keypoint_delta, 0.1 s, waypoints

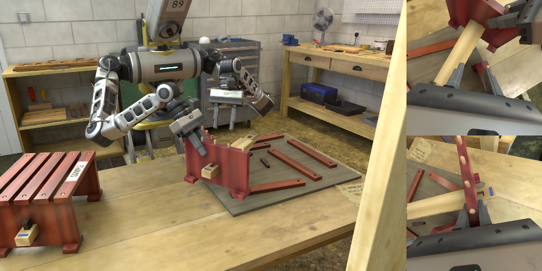R 0 403 856, 54 79 -30, -54 5 -84, 18. L 64 374 984, -14 89 -45, -97 -2 25, 44. Base. Camera 580, -1 38 92, 100 2 0

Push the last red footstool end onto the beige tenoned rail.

R416493470474499451484498487 L440482544534509491537509536 B500500500
